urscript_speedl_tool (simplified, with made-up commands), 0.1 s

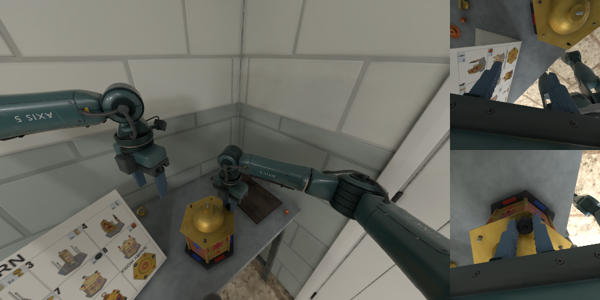R 16 464 368, 0 100 0, 76 1 -65, 23. L -183 285 283, -1 100 0, 89 1 -46, 68. Base. Camera 618, 0 53 85, 100 0 0

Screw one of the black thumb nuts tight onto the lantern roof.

right: speedl(in_tool([-0.002, -0.012, 0.000, 0.00, 0.00, 2.19]), a=5)
right: rq_move(219)
left: speedl(in_tool([0.000, 0.000, 0.000, 0.00, 0.00, 0.00]), a=5)
left: rq_move(97)
set_base([0.000, 0.000, 0.00])
